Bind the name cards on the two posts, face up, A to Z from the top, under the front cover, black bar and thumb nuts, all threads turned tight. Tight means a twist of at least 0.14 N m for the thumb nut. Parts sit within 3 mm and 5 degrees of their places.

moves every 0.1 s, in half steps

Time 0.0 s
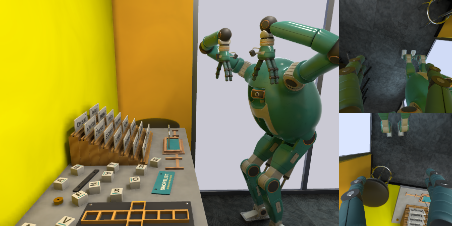C514 R575532596499600499524500403126t500425646i512574647m488574647e560489668 L606528523499600500475500597126t500575645i512426647m488426647e659498479

Rt500501500i500499500m500499500 Lt500499500i500501500m500501500
R500500500500474500500t500509500i500491500m500491500 Lt500491500i500509500m500509500
R500500500500432500500t500512500i500488500m500488500 Lt500488500i500512500m500512500
R500500500500406500500t500511499i500489499m500489499e487524491 Lt500489500i500511500m500511500
R500500500500400500500t500508499i500490499m500490499e491518492 Lt500492500i500511500m500511500
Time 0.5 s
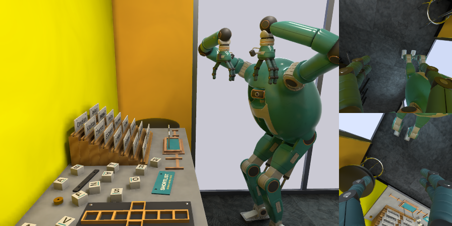C514 R575532596499600499570500429105t500438646i512560647m488560647e558493666 L606528523499600500475500597106t500562646i512439647m488439647e659498479

R500500500500400500500t500506500i500489500m500489500e498504498 Lt500494500i500511500m500511500
R500500500500400500500t500506500i500488500m500488500 Lt500494500i500511500m500511500
R500498500500400500500t500506500i500488500m500488500e500500500 Lt500494500i500510500m500510500
R500502500500400500500t500507500i500488500m500488500e500500500 Lt500493500i500504500m500504500
R500500500500426500500t500508500i500488500m500488500 Lt500492500i500503500m500503500
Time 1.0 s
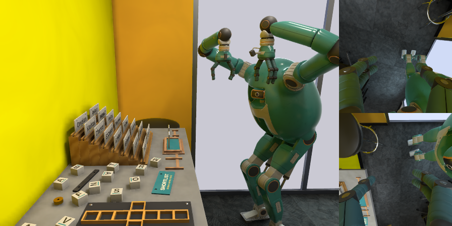C514 R575532596500600499599500513078t500448646i512543647m488543647e558494666 L606528523499600500475500597083t500553646i512452647m488452647e659498479

R500500500500466500500t500509500i500488500m500488500 Lt500501500i500503500m500503500
Rt500509500i500488500m500488500 Lt500492500i500511499m500511499
Rt500509500i500488500m500488500 Lt500497500i500501500m500501500
Rt500509500i500488500m500488500 Lt500493500i500502500m500502500
Rt500512500i500488500m500488500 Lt500500499i500495500m500495500
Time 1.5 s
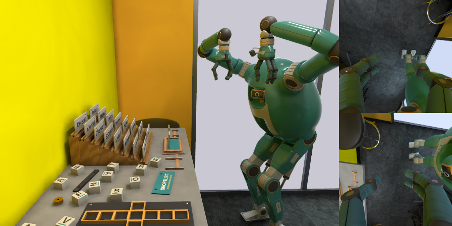C514 R575532596500600499598500521050t500460646i512527647m488527647e557495665 L606528523499600500475500597073t500547646i512457647m488457647e659498479

Rt500512500i500488500m500488500 Li500497500m500497500
Rt500512500i500495500m500495500 L498500500500498500500
Rt500512500i500495500m500495500 L494498501500492500500
Rt500513500i500497500m500497500 L489496502500484500500
Rt500502499i500497499m500497499 L481496502500474500500
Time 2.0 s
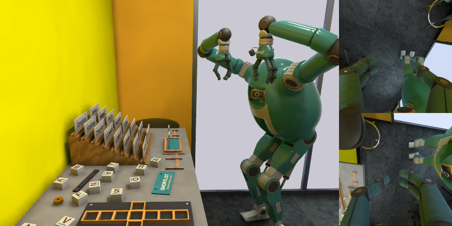C514 R575532596500600499598500520018t500481646i512515647m488515647e557495665 L604528523499600500467500594076t500547645i512455647m488455647e658498480

Rt500509496i500491497m500491497 L474496505498466500500
Rt500503500i500499500m500499500 L468494508498458500500
Rt500510497i500495498m500495498 L463494509498450502500
Rt500516494i500490496m500490496 L459494510500444502500
Rt500498501i500502501m500502501 L455496511500440502500e457492510
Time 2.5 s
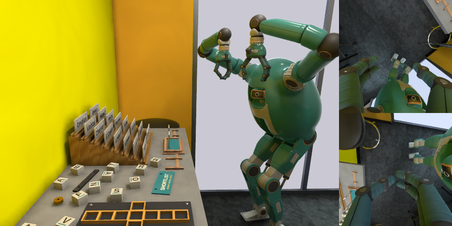C514 R575532596500600499598501520000t500494641i512506643m488506643e557495665 L594526525499600499428500569076t500547645i512455647m488455647e650493482

Rt500494504i500506503m500506503 L452498513500438502500
L452500517500438500500
L454502517500440500500e456494514
L456504517500440502500e456498514
L458504518502444502500e460498514
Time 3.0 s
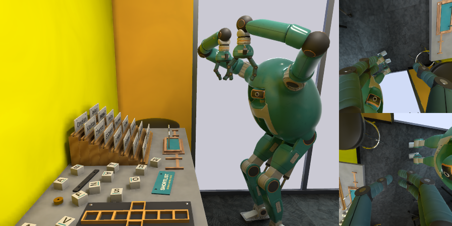C514 R575532596500600499598501520011t500485646i512513647m488513647e557495665 L583527529500600498403500524076t500547645i512455647m488455647e637492486

L462506517502448500500e463502513
L466506516502454500500
L472506515500462500500
L479504512500472500500
L486504507500480500500
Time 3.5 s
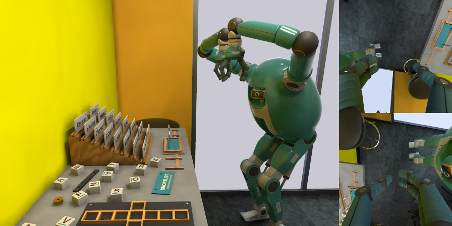C514 R575532596500600499598501520012t500485646i512514647m488514647e557495665 L574528533500600500402500482076t500547645i512455647m488455647e629491489

L493502503500490500500e492506500
hold
hold
L500500500
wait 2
B502502500
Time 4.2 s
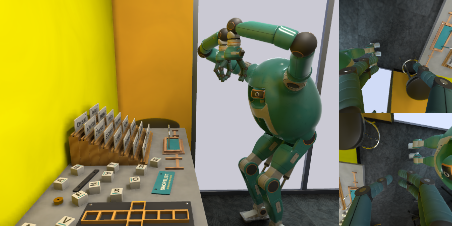C514 R575532596500600499598500520012t500485646i512514647m488514647e557495665 L573528534500600500402500479076t500547645i512455647m488455647e628492490

B505505499
B508508498
B511511497
B514514496
B517517496
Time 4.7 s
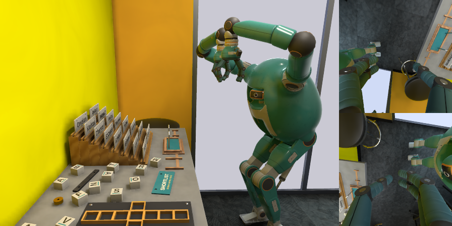C514 R570532590500600499598501519012t500485646i512514647m488514647e554495660 L568528528500600500402500480076t500547645i512455647m488455647e623492484

B519520496
B522522495
B524524494
B526526493
B529529493
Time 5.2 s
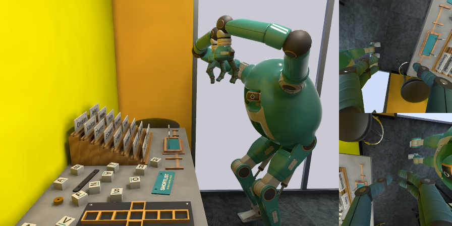C514 R560532576500600499599501517012t500485646i512514647m488514647e546495648 L556528514500600500402500483076t500547645i512455647m488455647e611492470

B531531493
B532533492
B534534491
B535535491
B537536491
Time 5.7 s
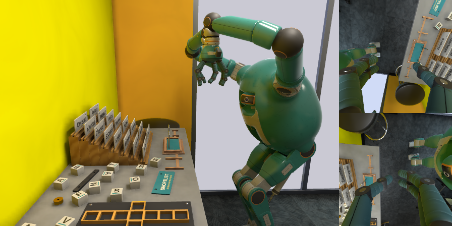C514 R545532557500600499599501514012t500485646i512514647m488514647e533495629 L539528495500600500401500486076t500547645i512455647m488455647e593492449

B537537491
B538538491
B538538491
B538539491
B538538491
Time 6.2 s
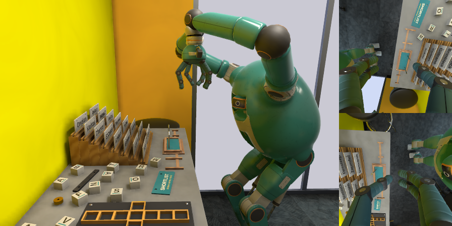C514 R529532537500600499599501511012t500485646i512514647m488514647e518495608 L521528475500600500401500489076t500547645i512455647m488455647e572492426

B538538490
B538538490
B536536491
B536536492
B534534492
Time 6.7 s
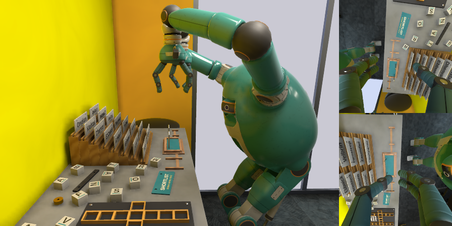C514 R510532515500600499600500507012t500485646i512514647m488514647e503495589 L499528454500600500400500493076t500547645i512455647m488455647e550492405

B533533492
B532532492
B530530493
B527528493
B525525494
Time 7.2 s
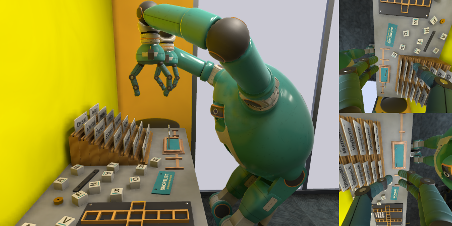C514 R496533501500600499600500504012t500485646i512514647m488514647e490495573 L484529440500600500400500495076t500547645i512455647m488455647e532492387

B523523494
B520520495
B517517496
B515515496
B512512497
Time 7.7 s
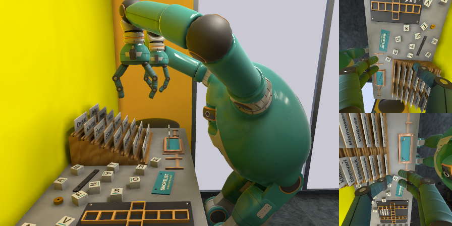C514 R485532491500600499600500502012t500485646i512514647m488514647e481495563 L472528430500600500400500497076t500547645i512455647m488455647e519492377

B509509498
B506507499
B503504499
hold
hold
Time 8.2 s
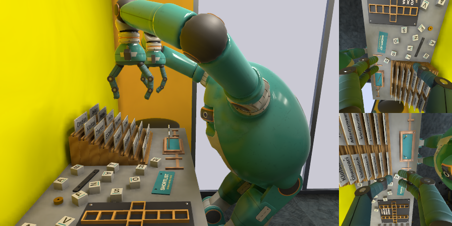C514 R483532488500600499600500502012t500485646i512514647m488514647e479495560 L470528427500600500400500498076t500547645i512455647m488455647e516492374

hold
hold
hold
R498506508 L507508516
R494512519500500502500 L516518534
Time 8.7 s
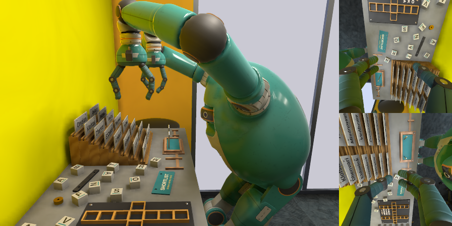C514 R483533489499600499600501502012t500485646i512514647m488514647e479495561 L471530430500600500400500498076t500547645i512455647m488455647e516492374

R489522534499500504500 L525528556
R484530546499500504500 L532536574
R483534554501500504500 L534540583
R482536558501500504500 L536542583
R482538560501500504500e515522564 L538542583e464488546
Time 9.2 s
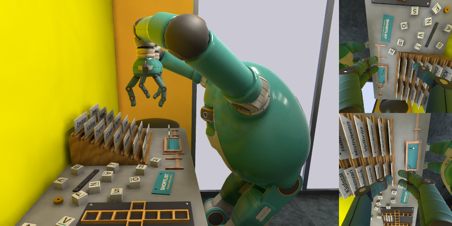C514 R479541502496600499600504502012t500485646i512514647m488514647e480502574 L479539448500600499400500498076t500547645i512455647m488455647e508491382

R482538560501500506500e520520563 L536542581e465486552
R482538560501500506500e522520562 L536542581
R482540560499502504500 L536542583
R482538560499502504500 L536542583500500500500
R482538560501500506500 L534542583
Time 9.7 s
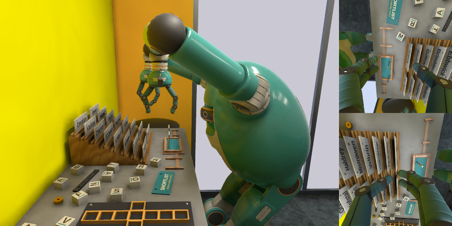C514 R473553520490600499600510501012t500485646i512514647m488514647e486508591 L490552474500600499400500498076t500547645i512455647m488455647e497488399

R480538557501500506500 L534540583
R480538557501500506500 L535542581
R481540555 L535544579
R482542547499500504500 L532544574e482504586
R483544535501500506500 L526550564
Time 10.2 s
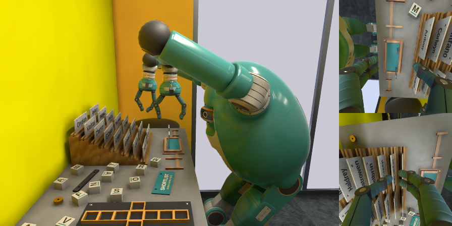C514 R468563533486599499599514501012t500485646i512514647m488514647e496514605 L498562494500600500400500498076t500547645i512455647m488455647e489489423

R483542521501500506500 L518552551
R484536509 L511546535
R489528502 L505538524
R494514499 L502520513
L502506502500502502500
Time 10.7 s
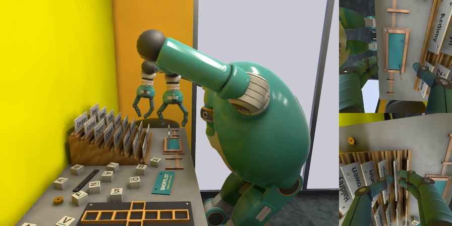C514 R464572536483599500599517501012t500485646i512514647m488514647e497518607 L501573504500600500400500498076t500547645i512455647m488455647e486493435

hold
L500500500500500500500
hold
hold
hold
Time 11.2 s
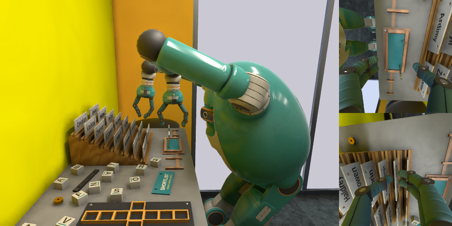C514 R464571536483599500599517501012t500485646i512514647m488514647e497518607 L501573504500600500400500499076t500547645i512455647m488455647e486493435

R498514502e502498500
R495530503
R493536505
R493536503
R494534501500500502500
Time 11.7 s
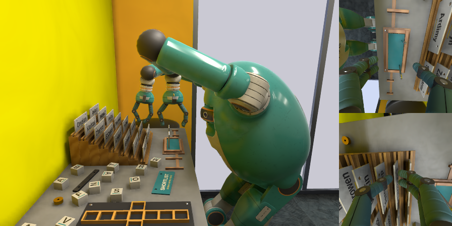C514 R463580537483599500599517501012t500485646i512514647m488514647e497520608 L501573504500600500400500499076t500547645i512455647m488455647e486493435

R496528499
R498516500
hold
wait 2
Rt500506500i500494500m500494500
hold
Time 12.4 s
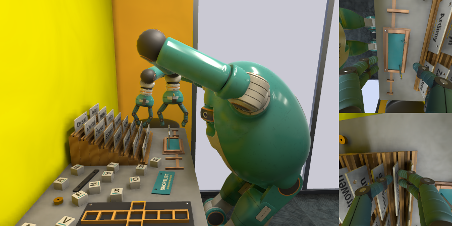C514 R462583537482598500598518501011t500485646i512513647m488513647e496522608 L501573504500600500400500499076t500547645i512455647m488455647e486493435

Rt500506500i500494500m500494500
Rt500506500i500494500m500494500
Rt500505498i500496498m500496498
Rt500509495i500493496m500493496
Rt500513492i500490494m500490494
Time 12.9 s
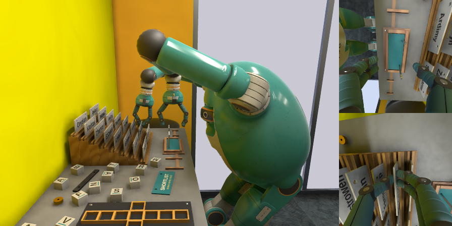C514 R463582537483598500598517501000t500491646i512508647m488508647e496522608 L501573504500600500400500499076t500547645i512455647m488455647e486493435

hold
Rt500513494i500490496m500490496
R502490500 Lt500504500i500495500m500495500
R504470501
R505446497499500496500
R510426490497502487500 Li500499500m500499500
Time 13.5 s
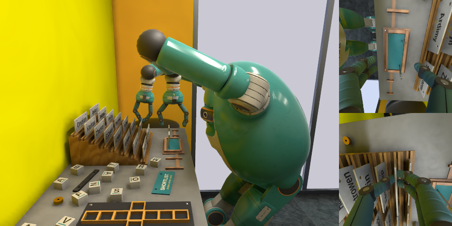C514 R463576537484599499599516501000t500492645i512508647m488508647e497519608 L501573504500600500400500499083t500550645i512450647m488450647e486493435

R510430482494502478500 L500490500
R509452475492502470500 L498474500500500502500
R508472473491502465500 L490460500500504510500
R506482473491502463500e471500472 L480452500498508520500
R506484473491504463500 L474454499496510528500
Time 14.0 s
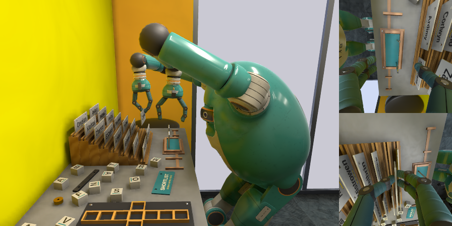C514 R467564530512599492599488499000t500492645i512508647m488508647e491516601 L499565504492600499400492502084t500551645i512450647m488450647e489488434

R506488473491504463500 L472460498498510530500
R506490473491504465500 L471464500497510532500
R505488475491502465500 L469468500497510532500
R505488475491502465500 L471470500496512532500
R506490473491504463500 L472470498496512532500e509486504
